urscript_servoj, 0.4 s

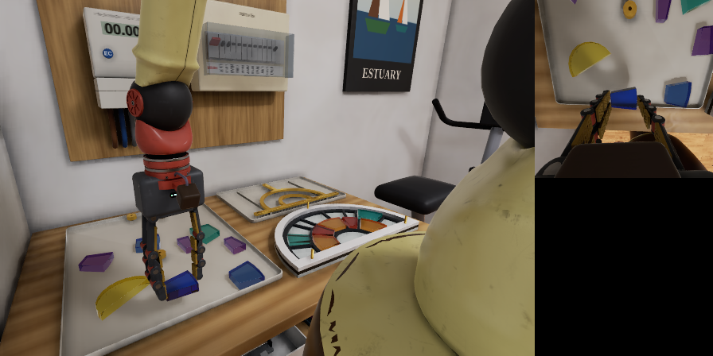R joints -2 6 45 108 1 21 16, 449 22 69, 1 1 -100, -26 -97 -1, 52. Torso joints 292. Base. Camera 92 251 361, 57 -76 -30, -80 -60 0
servoj([-0.0416, 0.0997, 0.7802, 1.8819, 0.0203, 0.3688, 0.2862])
rq_move(154)
set_torso([0.292])
set_base([0.000, 0.000, 0.0000])

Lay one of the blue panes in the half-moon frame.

servoj([0.2487, 0.0289, 0.7818, 1.9633, 0.0004, 0.3675, 0.0067])
rq_move(162)
set_base([0.000, 0.000, 0.0003])
